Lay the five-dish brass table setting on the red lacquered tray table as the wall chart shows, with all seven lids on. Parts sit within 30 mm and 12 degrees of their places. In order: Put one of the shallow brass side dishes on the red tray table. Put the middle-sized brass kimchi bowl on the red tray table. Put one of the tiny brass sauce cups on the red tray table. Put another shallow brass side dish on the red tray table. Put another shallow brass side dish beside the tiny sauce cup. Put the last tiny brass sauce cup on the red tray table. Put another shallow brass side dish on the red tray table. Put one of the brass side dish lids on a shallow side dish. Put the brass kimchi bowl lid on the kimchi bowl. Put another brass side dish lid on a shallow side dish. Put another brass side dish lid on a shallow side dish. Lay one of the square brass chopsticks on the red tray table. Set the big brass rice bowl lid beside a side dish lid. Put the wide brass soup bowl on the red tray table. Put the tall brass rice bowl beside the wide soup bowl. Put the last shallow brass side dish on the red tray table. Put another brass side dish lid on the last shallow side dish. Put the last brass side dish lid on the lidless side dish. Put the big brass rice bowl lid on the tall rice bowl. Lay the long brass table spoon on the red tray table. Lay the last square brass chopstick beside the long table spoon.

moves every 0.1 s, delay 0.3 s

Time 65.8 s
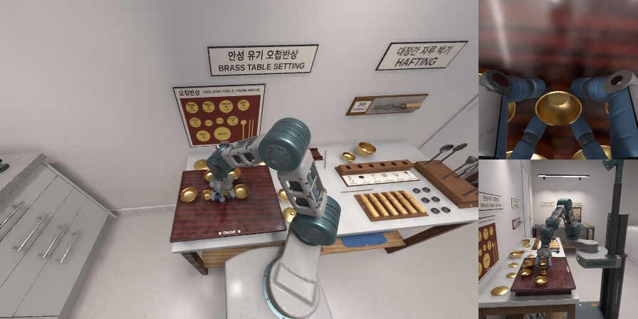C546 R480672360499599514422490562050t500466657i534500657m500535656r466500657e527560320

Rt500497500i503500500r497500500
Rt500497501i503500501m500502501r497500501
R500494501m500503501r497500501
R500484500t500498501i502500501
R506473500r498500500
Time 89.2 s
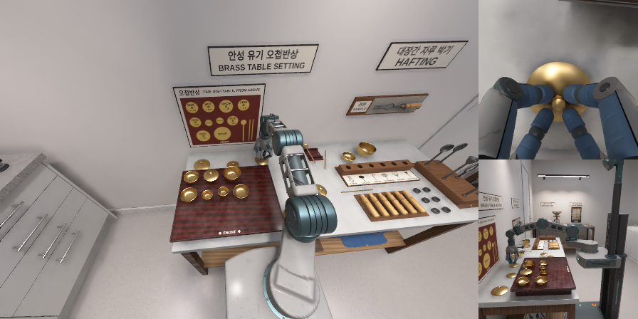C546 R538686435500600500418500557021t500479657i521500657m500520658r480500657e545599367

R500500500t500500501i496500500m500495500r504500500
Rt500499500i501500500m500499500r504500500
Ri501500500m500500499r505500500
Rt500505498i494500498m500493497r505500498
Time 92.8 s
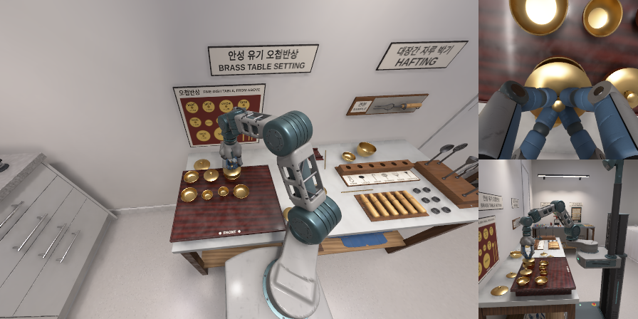C546 R490654388501600500417500556010t500484657i516500657m500513657r487500656e531563334

Rt500515492i477501486m498477486r518501489
R501501500i477501486m498477486r518501489
R500505499i477501486m498477486r518501489
R500509498i477501486m498477486r518501489
R500510498i477501486m498477486r518501489
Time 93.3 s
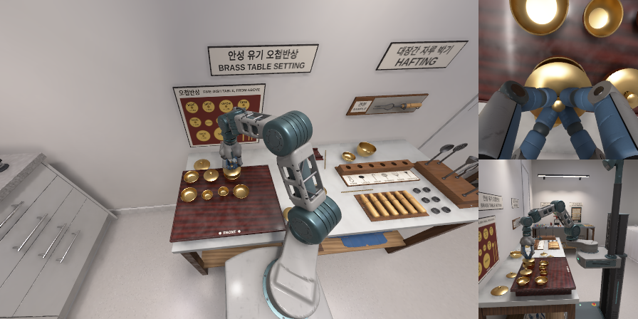C546 R490654388500600500417500555009t500484657i516500657m500513657r487500656e531563334

R500509499i477501486m498477486r518501489
R500508500m498477486r518501490
R500508500i477501486m498477486r518501490
Ri477501486m498477486r518501490
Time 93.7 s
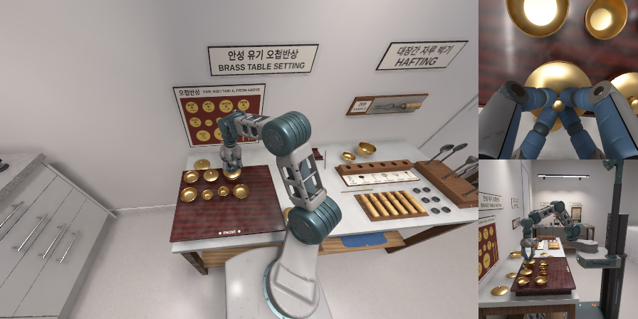C546 R490658387500600500417500555009t500484657i516500657m500513657r487500656e530564335

Ri477501486m498477486r518501489
Ri477501486m498477486r518501489
R500500499i477501486m498477485r518501489
Ri477501487m498477486r518501490
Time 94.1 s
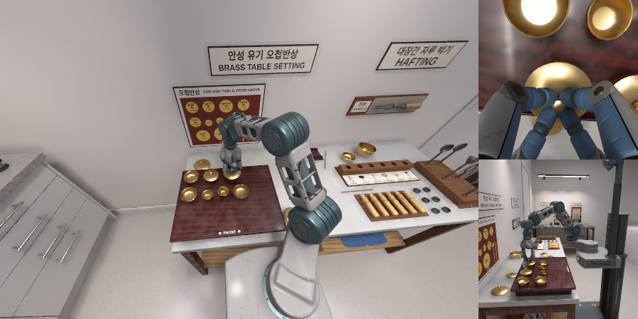C546 R490660387500600500417500555009t500484657i516500657m500513657r487500657e530565336

R500500500t500508496i488501494m499488494r509501495
Rt500501500i501500500m500500501r500500499
Rt500498500i502500500m500502500r498500500
Rt500496500i504500500m500504500r496500500
Rt500493499i506500499m500509499r492500500
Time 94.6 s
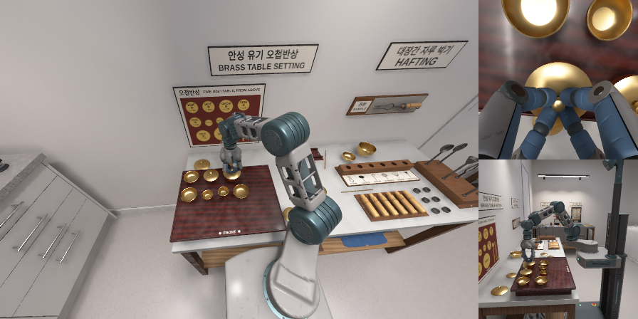C546 R490660387500600500417500555012t500483657i517500658m500514658r486500657e530565336

Rt500493500i506500500m500511499r492500500
Rt500496500i504500500
Rm500503500
R500499500t500501500
hold
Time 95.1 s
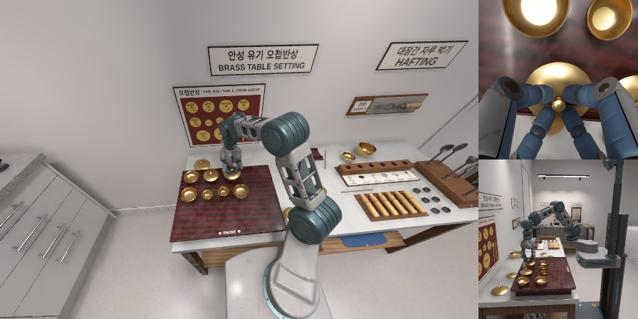C546 R490660387500600500417500555027t500476657i523500657m500523657r479500657e530565336

R500495500
R500487501
R500483511500501500500
R500486526500502500500
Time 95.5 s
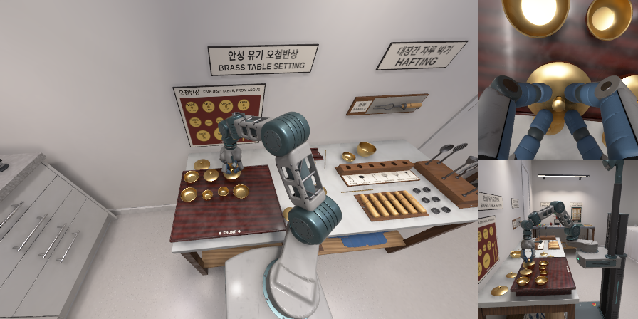C546 R490660387501600500417500555029t500477657i524500657m500524657r477500657e530564335

R500496540500503500500t500499500i501500500m500501500r499500500
R500507547500503500500
R500515548500503500500
R500522547500503500500
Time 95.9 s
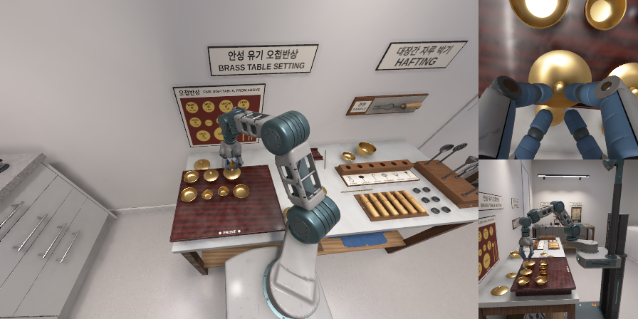C546 R490654395500600500418500557028t500477657i524500657m500524657r477500657e528567340

R500529542e488537532
R500536535501502500500
R501537524
R500533512
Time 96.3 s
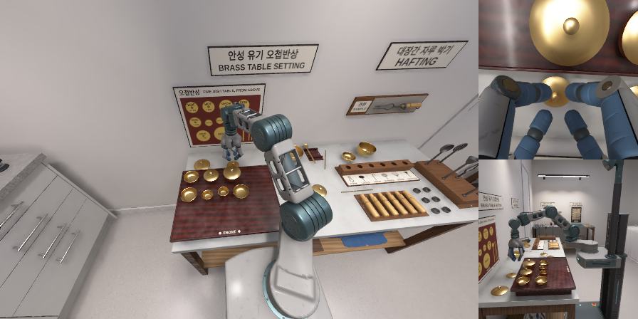C546 R490661414500600499420501560030t500476657i525500657m500525657r476500657e522580355

R500523503
R500511500
hold
hold
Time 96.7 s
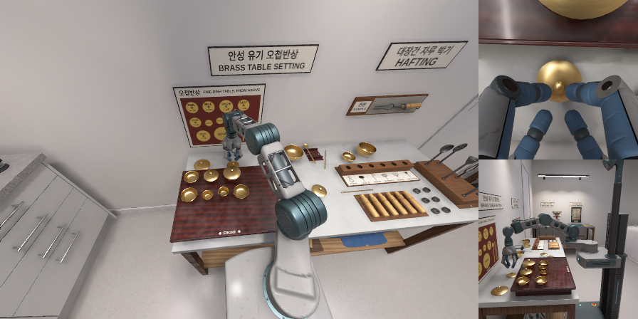C546 R491675422501600499421501561030t500476657i525500657m500525657r476500657e520590360

hold
R500508500
R500516500
R500520500
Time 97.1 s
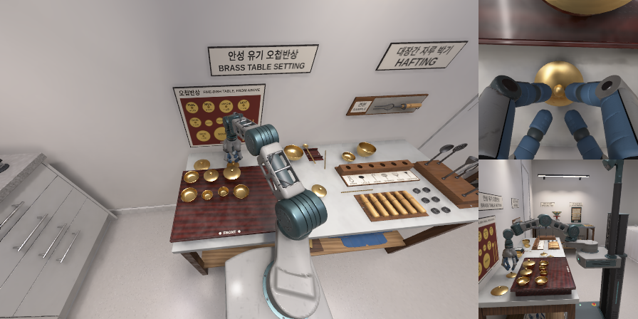C546 R490677422500600500421500561030t500476657i525500657m500525657r476500657e520590360

R500518501t500504500i495500500m500496500r504500500
R500514500
R499510500t500504500
R500505500t500504500i495500500m500496500r504500500
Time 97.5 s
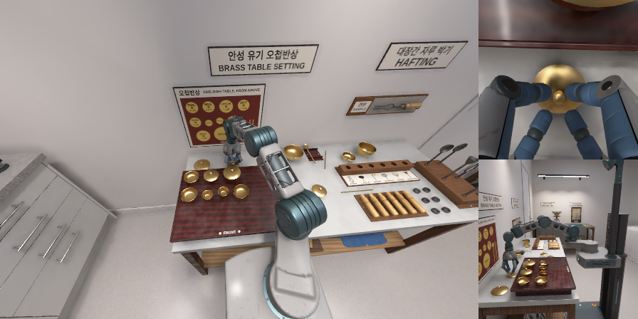C546 R490684423500600500421500561029t500476657i524500657m500524657r476500657e519594362

R500502500t500504500i495500500m500496500r504500500
Rt500504500m500496500
Rt500504500i495500500m500496500r504500500
Rt500505500i495500500m500496500r504500500
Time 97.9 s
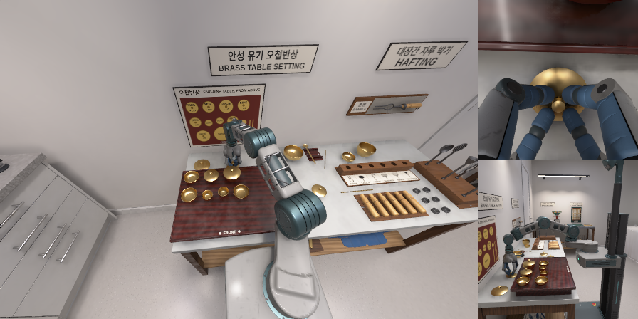C546 R490687423500600500421500561019t500482657i518500657m500519657r481500657e519595362

Rt500499500i500500499m500496500r499500500
Rt500501499i498500499m500499499r501500499
Rt500507496i490500494m500491495r510500495
Rt500513493i481500490m500484490r518500490
Rt500515492i477500487m500479488r522500488
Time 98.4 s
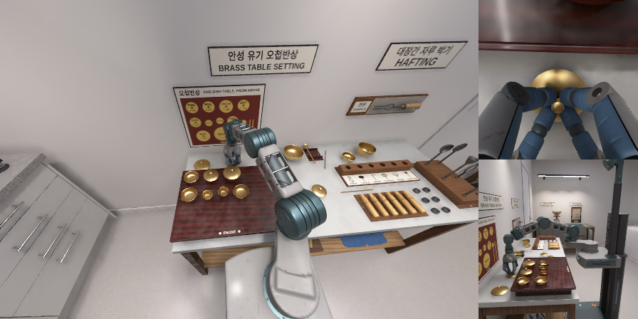C546 R490687423500600500421500561014t500483658i516500658m500516658r483500657e519595362

R500499500
hold
hold
hold
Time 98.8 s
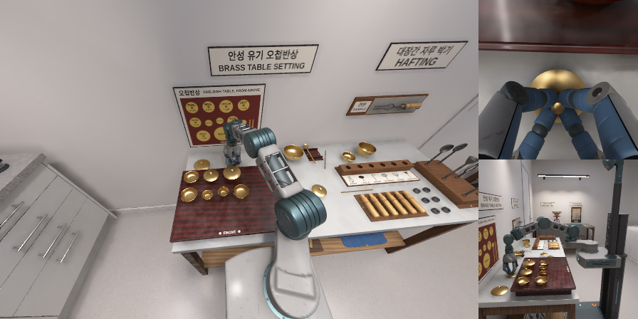C546 R490687423500600500421500561010t500486656i514500657m500515656r485500656e519595362

hold
R500489500
R499477499
R497463497
R493455495
R485452490500499500500e497480488
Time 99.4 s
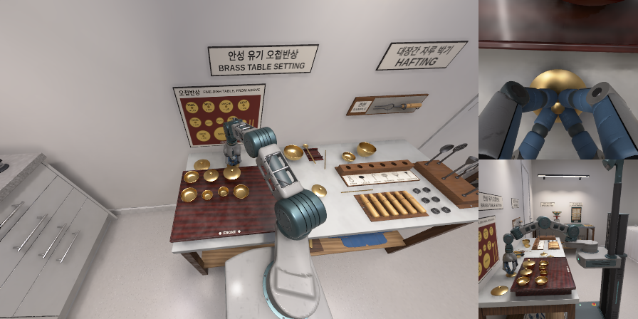C546 R490682422500600500421500561010t500486656i514500657m500515656r485500656e519592361

R478454485500498500500
R472461480500498500500
R466469475499497500500
R460478472499497500500
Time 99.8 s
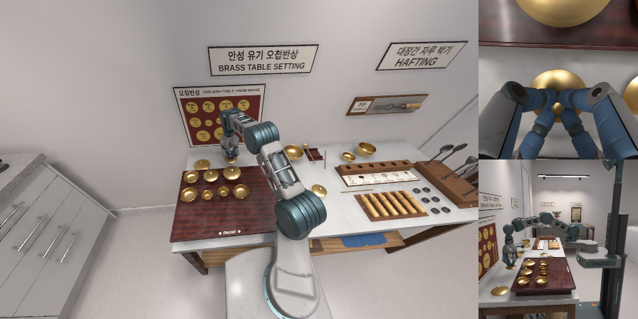C546 R485663419500600501420500560010t500486656i514500657m500514656r485500656e518583356

R458484471500497500500
R457491469500496500500
R457496469500496500500
R456501469499496500500
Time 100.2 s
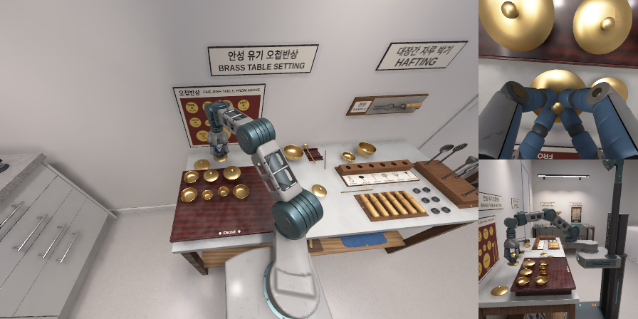C546 R469653407500600500418500557010t500486656i514500657m500514656r485500656e511578349

R456505469499497500500e476504489
R457509469500497500500e476507489
R460511471500497500500
R467513477500497500500
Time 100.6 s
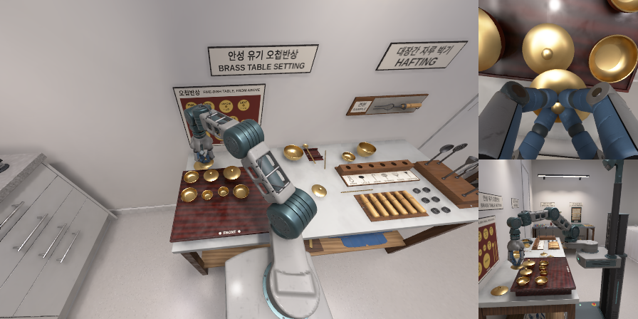C546 R450653394500600500415500553010t500486656i514500657m500514656r485500656e501577344

R476513483500497501500
R488508491
hold
hold
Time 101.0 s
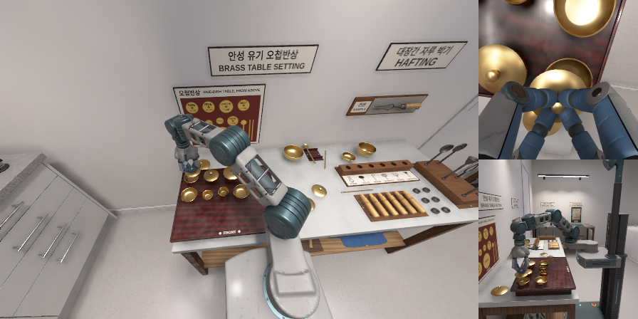C546 R436659384500600500413500549010t500486656i514500657m500514656r485500656e492580340

hold
hold
hold
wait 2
R501504499
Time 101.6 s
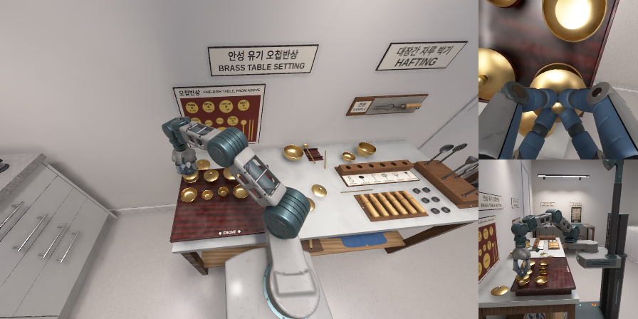C546 R435659383500600500413500549010t500486656i514500657m500514656r485500656e492580340

R501509498
R501511498
R500509499
R500508499
R500508500
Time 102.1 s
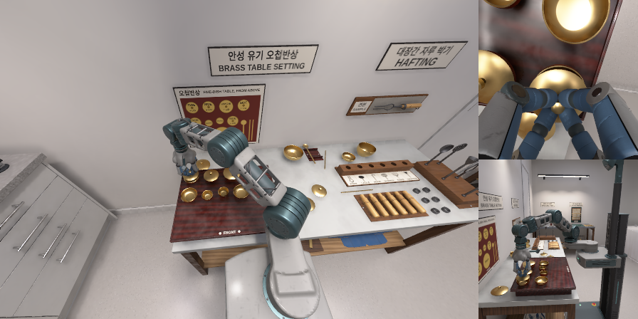C546 R436662383500600500413500549010t500486656i514500657m500514656r485500656e492581340

R500505500i479499487r521499488
hold
hold
hold
